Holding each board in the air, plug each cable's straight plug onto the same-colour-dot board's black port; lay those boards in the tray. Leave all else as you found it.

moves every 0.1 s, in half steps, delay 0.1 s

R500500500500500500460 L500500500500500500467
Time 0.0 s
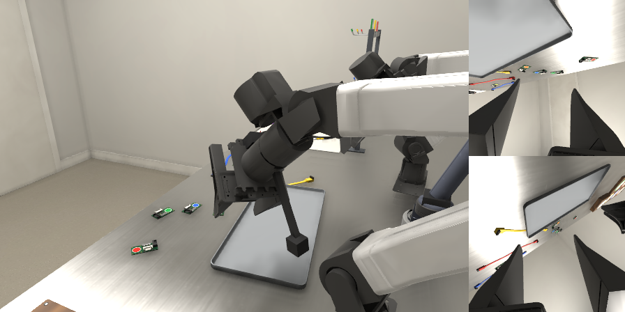C520 R568572445433566467491449415075 L499572376456567560412479458075

R483506502508504494460 L487500503502490494500
R454514500520508487460 L467502508502474486500
R426522498533512478477 L444504516502454478500
R404532496543516472500 L424504521504438472500
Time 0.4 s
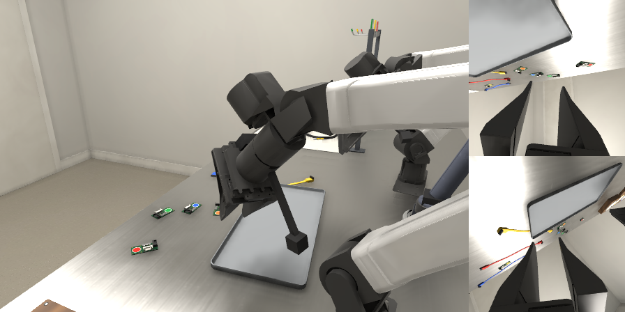C520 R564575445437573474486456411027 L497574377455570555415485450042

R404542496548518469500 L413514522503426466500
R412546495546516467500 L410522517502420463500
R431540496536512473500 L410526517501416467500
R447530496527508478500 L410530519498414470500
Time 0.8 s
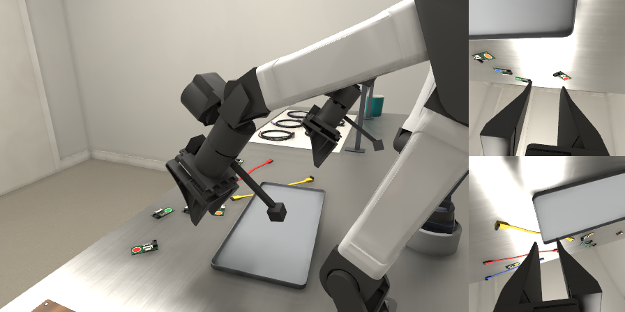C520 R548582445453588504470488405027 L482577381451580534445502417042

R468520497516506486500 L410532517497414474500
L411532513498414479500
L419530509496420482500
R497500497 L429528510495430486500
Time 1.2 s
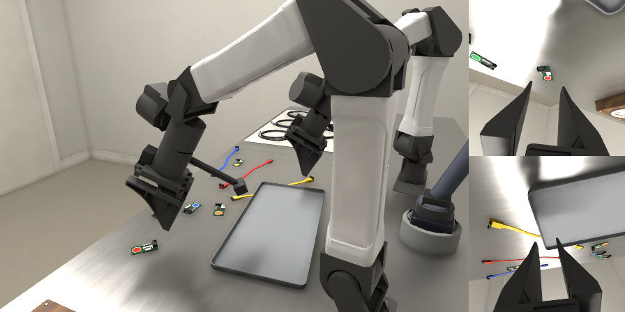C520 R543585445460591514467500406027 L465583384453588507497507400042

L444524508494444492500
L459520505495458495500
L475512501497474497500
hold
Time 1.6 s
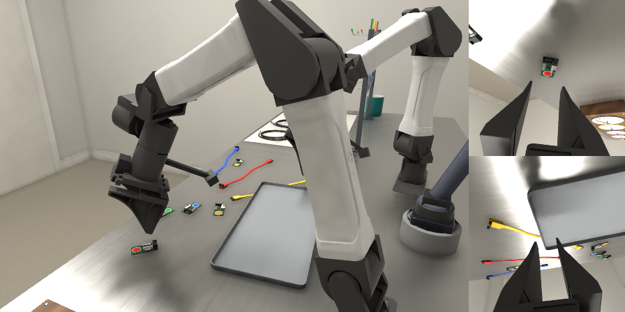C520 R543586445460591514467500406027 L456586387457590491530505405042

L492504498498494499500
hold
hold
R496512507502502499500 L494514492497498497500
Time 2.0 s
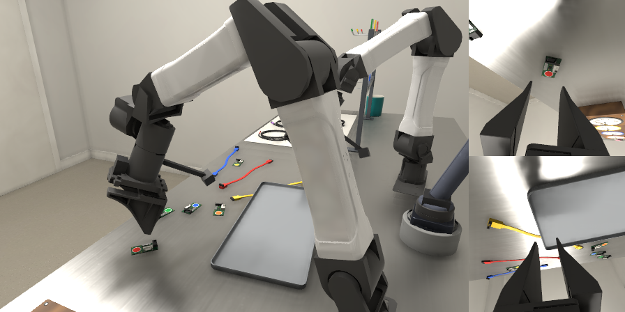C520 R543586445460591514467500406027 L455587387458590490532505406042

R493532519505504495500 L491532489497500495500
R489548524505506495500 L487544486
R492558529506510493500 L483550487
R495554528508508494500 L487550486
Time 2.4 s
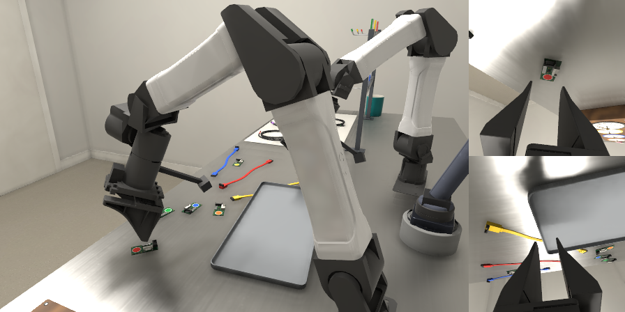C520 R541590447462591516465502406027 L453591386458590490532504405042

R497546520 L493546488
R496536514505502497500 L498538491
R499528512 L500530494
R500524508 L500526494
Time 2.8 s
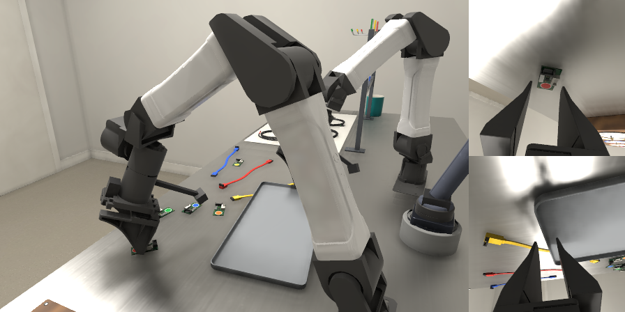C520 R540597449464591519462505407027 L451597384458590489533504406042

R503522505501500498500 L500524494
R503524505 L502522494
hold
R505524505501500496500
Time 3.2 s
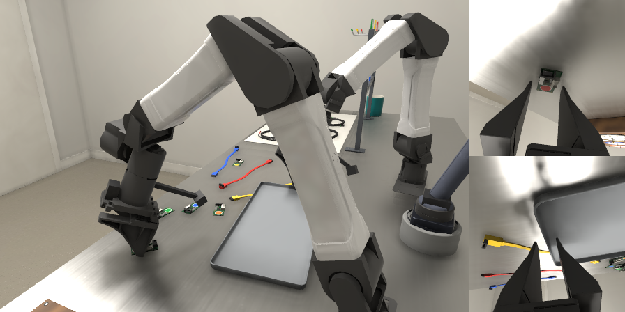C520 R539598449463591519463504407027 L451598384458590489532504405042

hold
R505524505499500496473 L502522494499498496460
R505520504 L502522494499498496460
R509516506 L501520496499500496467
R511514505502500494500
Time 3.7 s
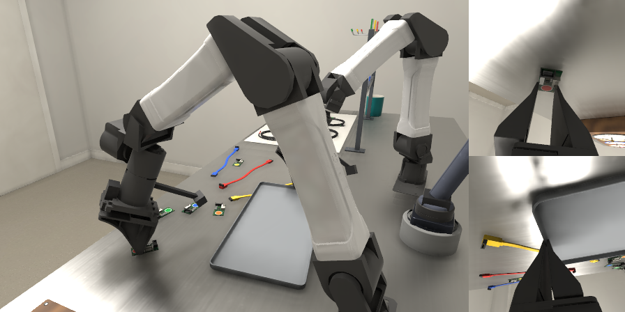C520 R539597449462591518463503407002 L451598384459590489533503406024

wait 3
R503500503503500497500 L504500507501494498500
R494478500506502500500 L510468524502484501500
R494464498510504503500 L519458538500462500500
R498460491510506503500 L529472554500438500500
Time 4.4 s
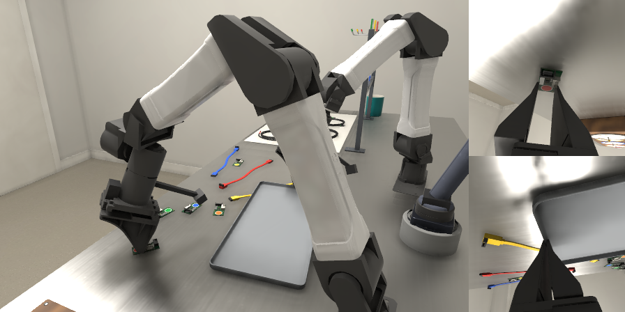C520 R539596449463591519463504407002 L452596385460591487537504407024

R509468482509510505500 L534496557501426498500
R523480475505512504500 L534512549499428498500
R531486471503514503500 L531518539499442498500
R531490471503514505500 L525524536499460498500
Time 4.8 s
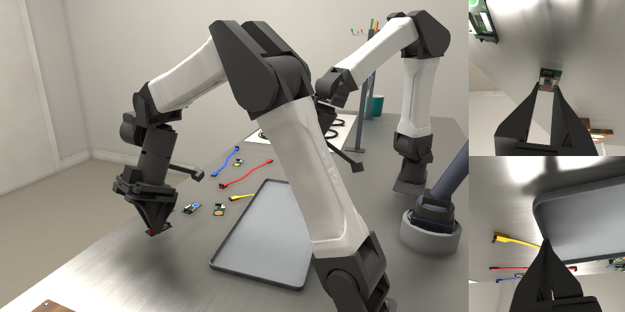C520 R542593447466591525459510409002 L458593394470591473572503431024

R531496471501512504500 L522530527499478496500
R530502473501512504500 L517534515
R520506479496510505500 L511530507
R510512486494506507500 L510526503
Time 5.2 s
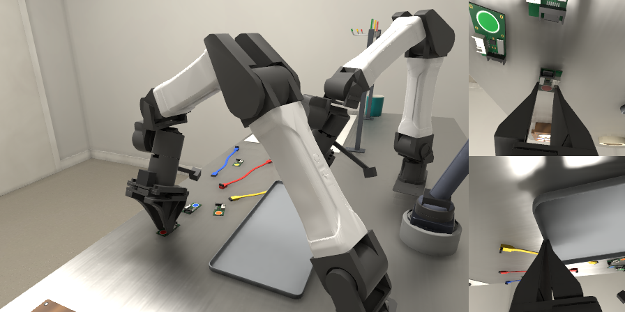C520 R548593441467590528452510413002 L462598399476592468584502445024

R502514494492504506500 L510526503
R499512496494500507500 L510532501
R501512498495498505500
R504516501496498501500 L510532501
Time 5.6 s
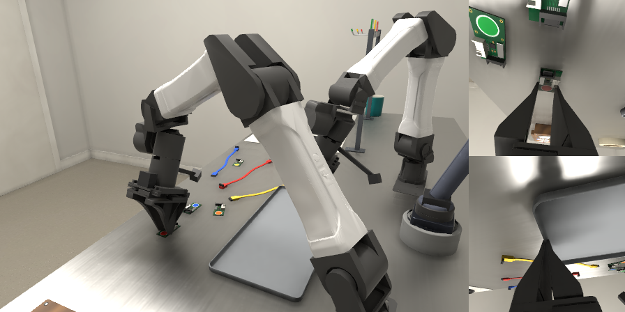C520 R549596440466590527450507414002 L462598400476592468584503445024

R506516502499498498500
R506520502499500498500
R506522502
R506526502
R505528504
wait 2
L500500500500500500500
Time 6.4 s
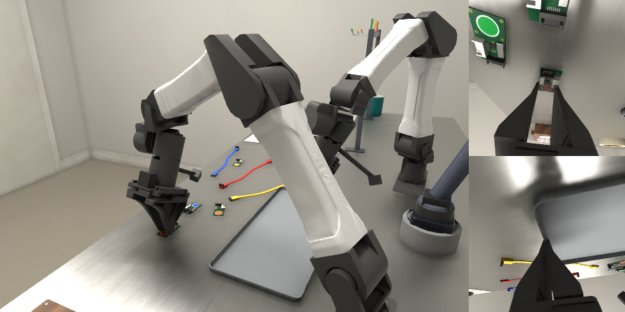C520 R549597440465590525450505414002 L462598399476592468584503445024

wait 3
R505520504499500496525 L499502504500500500518
R505514504501500496500
R506512502
R503508503 L497498503
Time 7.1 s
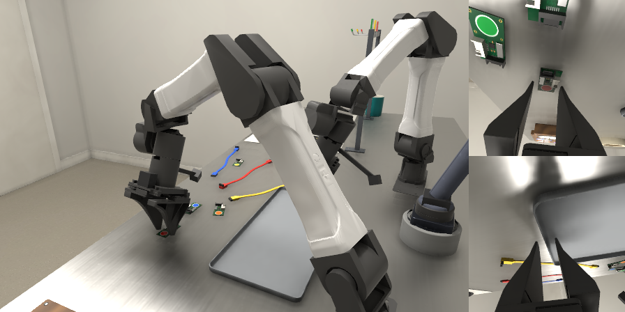C520 R549597440465590525450505414024 L462598399476592468584503445037

R493488517501500498500 L498476501501506496500
R483468533500504500500 L495456503505518491500
R471460561500524500500 L497452503506542479500
R463460583502548501500 L498458499505564466500
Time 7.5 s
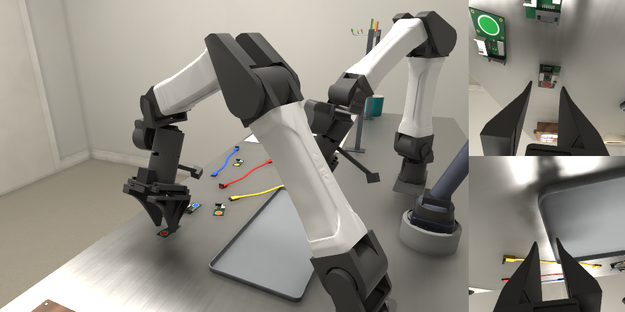C520 R549596443467591526449506414027 L462595399477592469581500441042

R461470597506568502500 L497460497509582461500
R464484600510578503504 L496466499511590461500
R471494598512582501500 L499470498514594464500
R474496596512584501500 L499474498517596467500
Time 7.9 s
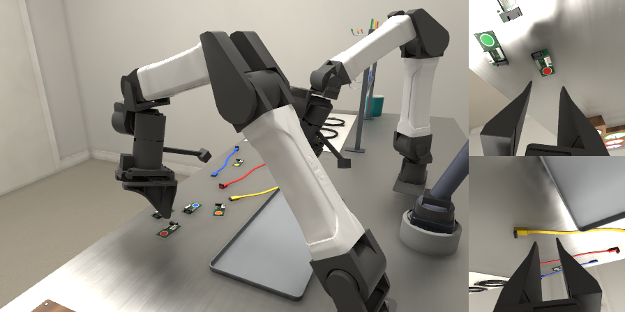C520 R542590458478589539421507439031 L462587399486598483543491410042

R472496594515584504500 L499474496520596472500
R470496595519584505500 L497474495523598477500
R470498595521580506500 L495474495526596482500
R470498595521574506500 L494476492528596487500
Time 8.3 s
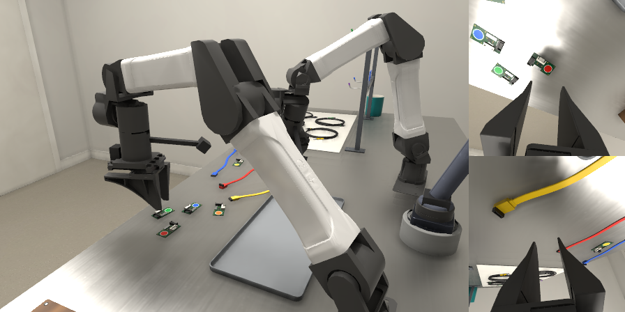C520 R537590475501585553401508489031 L462581399498600501480501402042

R471502590522564504500 L495476486531594492500
R473504582518552503500 L497478481535594495500
R480506565514538502500 L490490483539594502500
R484502550510526501500 L486502490545592510500
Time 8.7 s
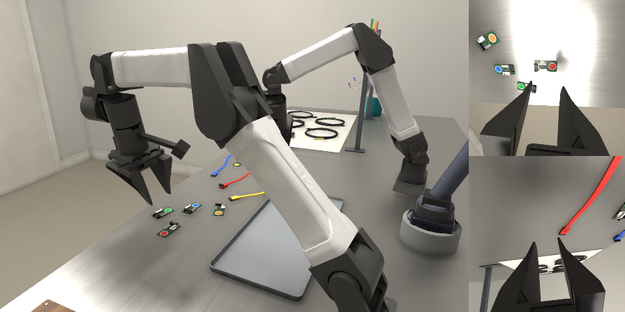C520 R531589490522578558405503531031 L461577397511598518428520434042

R492502531506514500500 L491510494547590517500
L495510496551588520500
L497514497551586524500
L497518497551580524500
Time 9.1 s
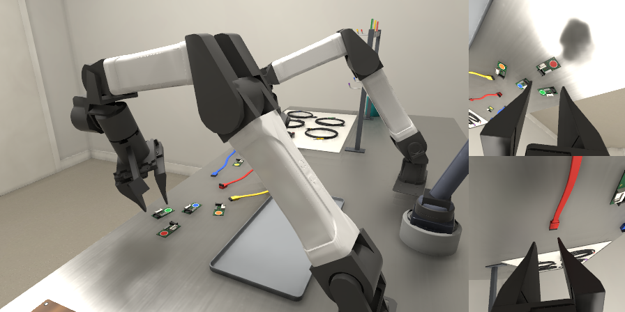C520 R529589496528577558409501542031 L460581395520591535403524493042

L499522498546570523500
L498520499540558521500
L500516500533544517500
L500508500525530513500
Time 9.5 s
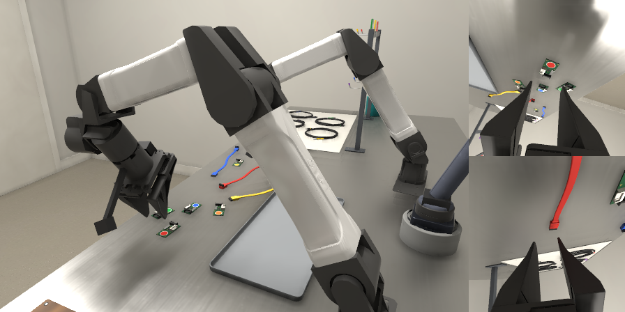C520 R529589496528577558409501542031 L459586395529582549410506543042

L498498501516516511500
L498492501
hold
hold
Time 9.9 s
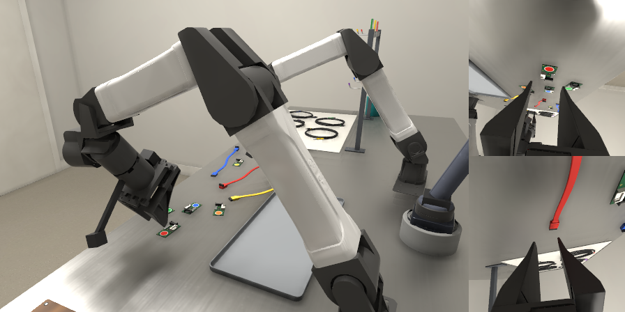C520 R529589496528577558409501542031 L459588395532579552417497555042

R492514514512500495500 L504516507512496495500
R485524523521498493500 L511540513518492486500
R482532526523498492500 L512548516521490485500
R485532519521498493500 L511544513518490488500
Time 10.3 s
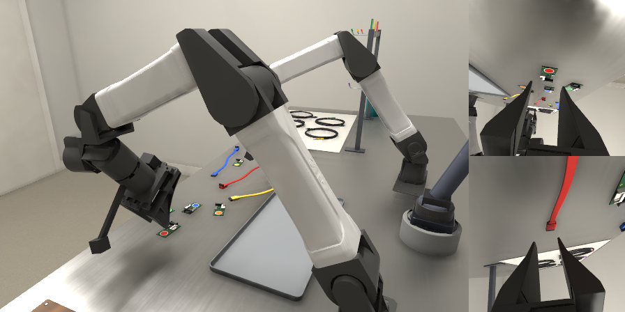C520 R528591498529573562409501542031 L460591396533575557416497554042

R489528509514498495500 L512536509511494491500
R500526506507498496500 L513530506
R504522507 L507524504502500494500
R507522506503500497500 L506522500
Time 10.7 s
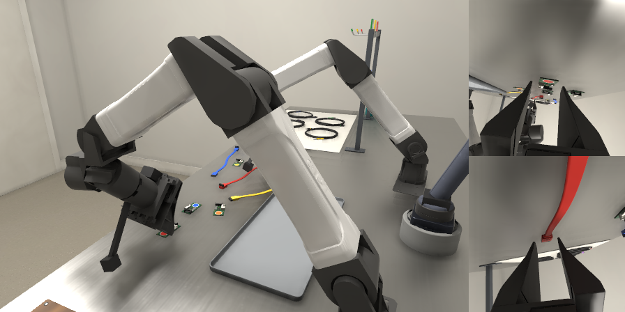C520 R527595501531567568409500541031 L462596398534569564414496551042

R507520504
hold
hold
R507518504501500496469 L506514502501500496460
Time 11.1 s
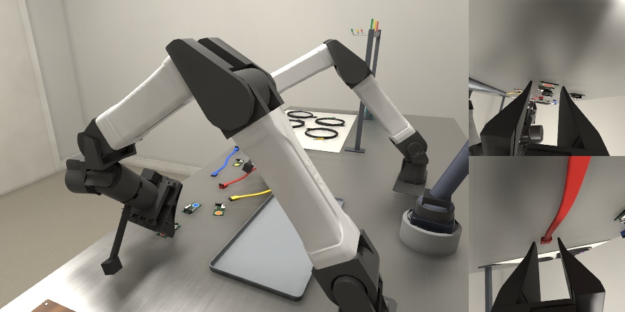C520 R527596501531566568409500541031 L462597398534569564414496551042

L506514502501500496460
R503518505 L504514501501500498460
L504514501501500498500
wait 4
R499498504505500505500 L514498504
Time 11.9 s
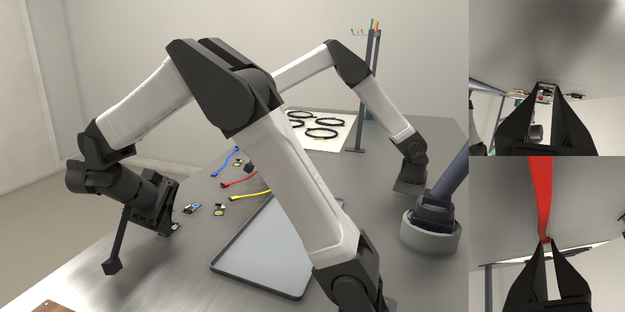C520 R528596501531566568409501541013 L462597398535569564414497551024

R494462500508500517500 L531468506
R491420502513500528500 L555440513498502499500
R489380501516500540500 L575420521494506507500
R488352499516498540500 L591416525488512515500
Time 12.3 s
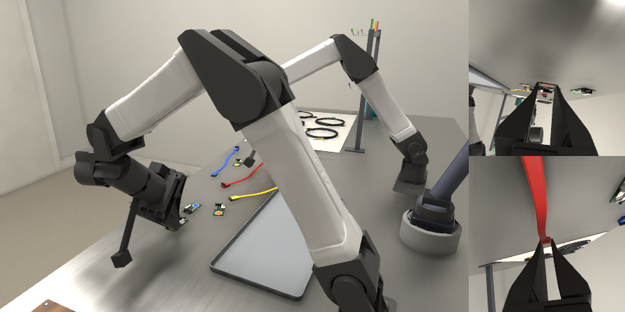C520 R527589501525566571409491541013 L468592400536569562414499551024

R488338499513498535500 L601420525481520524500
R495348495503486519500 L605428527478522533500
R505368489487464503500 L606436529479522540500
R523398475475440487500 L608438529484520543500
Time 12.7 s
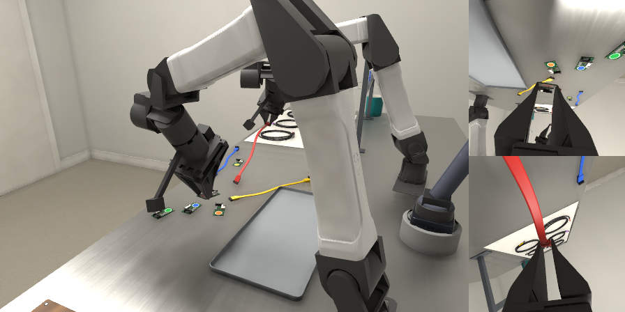C520 R525564501510566574410473535013 L486577406530581550422491562024

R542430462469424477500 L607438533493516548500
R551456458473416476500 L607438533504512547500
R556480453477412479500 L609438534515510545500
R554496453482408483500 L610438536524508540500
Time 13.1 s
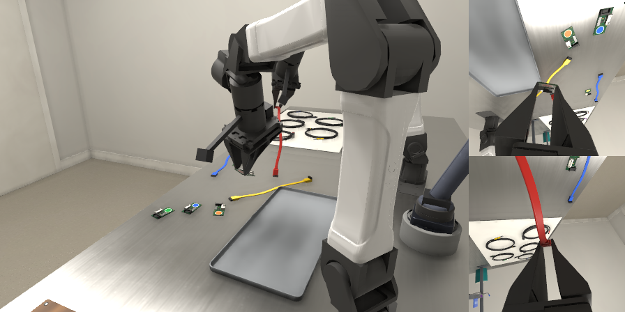C520 R531553495490578562401489498013 L504568412513589544433475570024

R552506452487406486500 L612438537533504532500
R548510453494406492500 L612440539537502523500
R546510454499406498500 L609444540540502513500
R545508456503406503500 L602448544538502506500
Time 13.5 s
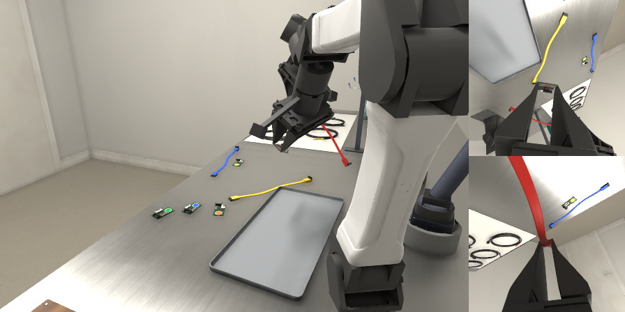C520 R542554484464585538423497436013 L528555421496579562445447564024

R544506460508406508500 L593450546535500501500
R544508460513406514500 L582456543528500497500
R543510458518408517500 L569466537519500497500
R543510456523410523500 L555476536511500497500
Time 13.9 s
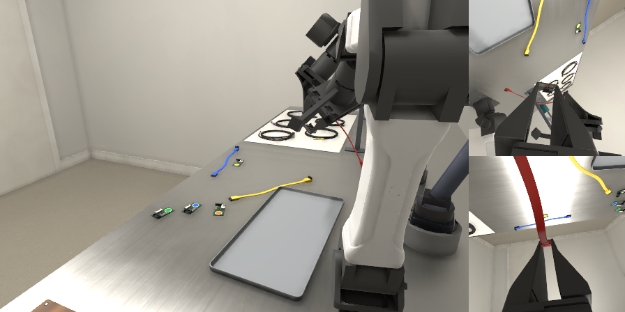C520 R549556477446582517467498406013 L543548428495566575445436554024

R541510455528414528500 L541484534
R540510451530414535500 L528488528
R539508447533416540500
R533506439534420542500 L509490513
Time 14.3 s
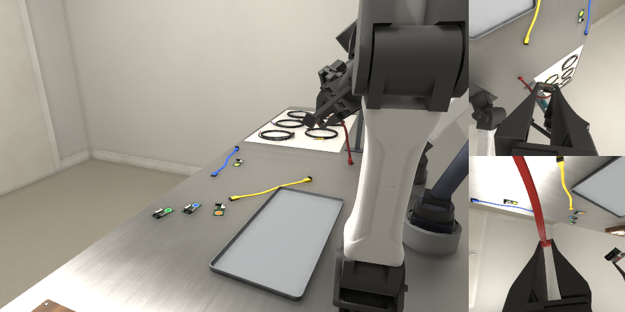C520 R558557468427568491528517406013 L550546433496564577445435552024

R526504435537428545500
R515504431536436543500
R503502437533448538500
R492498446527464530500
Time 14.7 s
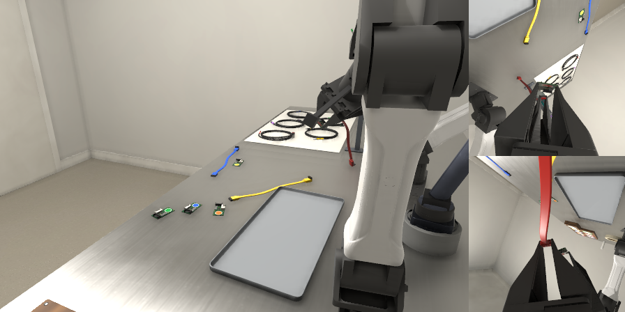C520 R562558456420551469556548433013 L551546433496564577445435552024

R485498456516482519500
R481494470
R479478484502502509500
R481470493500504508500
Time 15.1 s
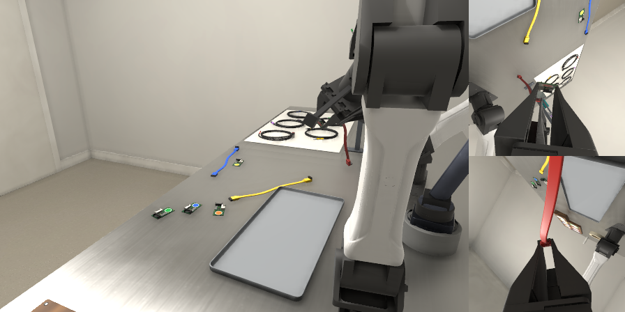C520 R560556449418545464558560445013 L551546433496564577445435552024

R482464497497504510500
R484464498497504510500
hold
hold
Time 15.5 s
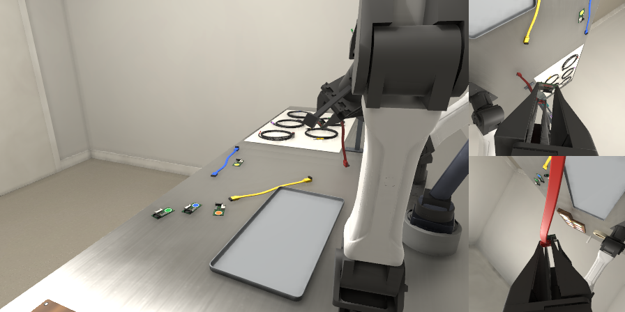C520 R558554448417543465555561443013 L551546433496564577445435552024

hold
hold
hold
hold
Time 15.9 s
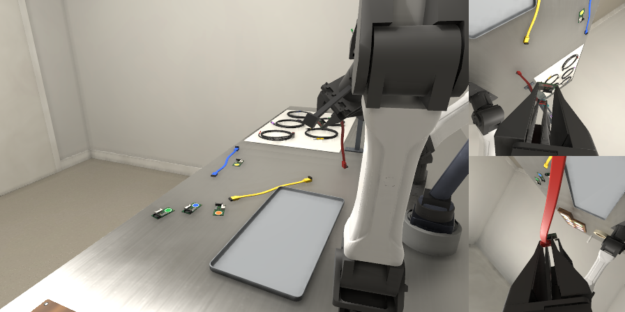C520 R558553448417542465555561443013 L551546433496564577445435552024

hold
hold
hold
hold
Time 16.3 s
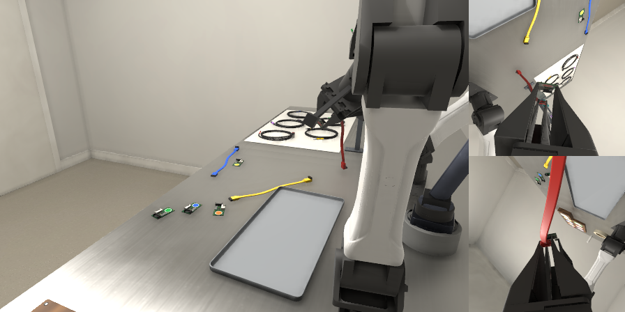C520 R558553448417542465555561443013 L551546433496564577445435552024

hold
hold
R489506501502494501500
R484526500503488497500
R480532499505484497500
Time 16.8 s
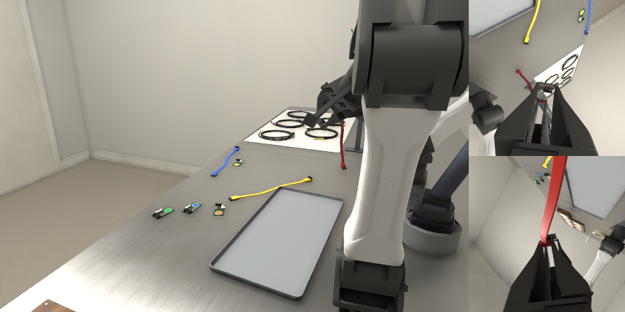C520 R557554448418543463557561445013 L551546433496564577445435552024

R480526497502488499500
R482500497501494502500
R482480497498500506500
R488476499
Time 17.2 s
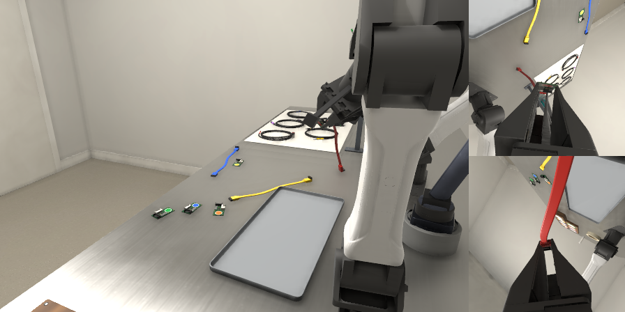C520 R554557447420545460560562449013 L551546433496564577445434552024

R489476501
hold
hold
hold
